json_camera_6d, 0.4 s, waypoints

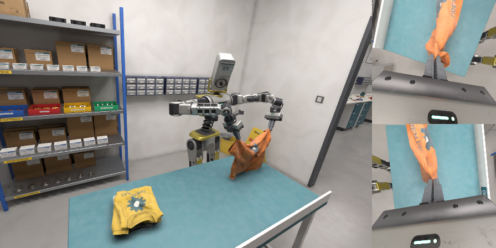R 317 82 1107, 45 78 44, 58 12 -81, 2. L 614 37 1328, -30 95 -8, -59 -12 80, 4. Base. Camera 1555, 8 -94 -34
{"right": {"position": [0.317, 0.082, 1.107], "rotation": [0.679, -0.616, 0.399, 0.581, 0.119, -0.805], "gripper": 0.002}, "left": {"position": [0.614, 0.037, 1.328], "rotation": [-0.748, -0.287, -0.598, -0.593, -0.116, 0.797], "gripper": 0.004}, "base": [0.000, 0.000, 0.000]}

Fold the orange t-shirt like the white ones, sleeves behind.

{"right": {"position": [0.302, 0.030, 1.088], "rotation": [0.667, -0.587, 0.458, 0.590, 0.041, -0.806], "gripper": 0.000}, "left": {"position": [0.606, -0.020, 1.311], "rotation": [-0.760, -0.290, -0.581, -0.595, -0.048, 0.802], "gripper": 0.000}, "base": [0.000, 0.000, 0.000]}
